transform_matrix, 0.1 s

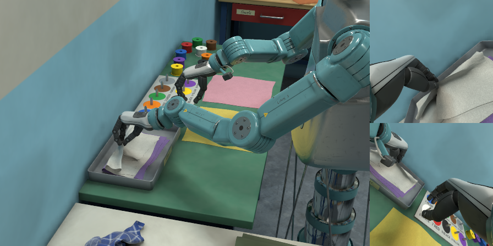R 477 -176 127, 18 -1 -98, 98 -5 18, 30, tips 15 24 124, 21 69 126, 4 70 125. L 646 22 62, 43 -2 -90, -90 5 -43, 0, tips 15 -38 126, 21 -49 125, 4 -48 125. Base. Camera 229 1361 917, 15 -86 -49, -98 -18 2
right matrix: 0.053 0.982 0.184 0.477 0.999 -0.052 -0.012 -0.176 -0.002 0.184 -0.983 0.127; gripper: 0.030; thumb: 0.015 0.024 0.124; index: 0.021 0.069 0.126; middle: 0.004 0.070 0.125
left matrix: -0.055 -0.901 0.430 0.646 -0.998 0.049 -0.025 0.022 0.001 -0.431 -0.902 0.062; gripper: 0.000; thumb: 0.015 -0.038 0.126; index: 0.021 -0.049 0.125; middle: 0.004 -0.048 0.125
base: 0.000 0.000 0.000

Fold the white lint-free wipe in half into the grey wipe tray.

right gripper: 0.031; middle: 0.004 0.069 0.126
left matrix: -0.056 -0.897 0.438 0.647 -0.998 0.052 -0.022 0.022 -0.003 -0.439 -0.899 0.064; thumb: 0.017 -0.055 0.120; index: 0.020 -0.041 0.122; middle: 0.004 -0.045 0.123
